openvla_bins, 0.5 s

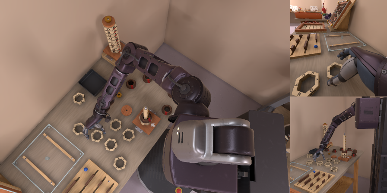R -244 188 1029, 15 79 60, -97 24 -8, 72, tips 12 -3 104, 20 81 105, 5 81 105, -8 34 56, -18 32 50. Base. Camera 1083, 0 -32 -95

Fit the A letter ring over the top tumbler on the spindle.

127 135 149 128 128 128 197 128 132 128 128 125 128 128 123 128 128 128 128 128 128 128 128 128 128
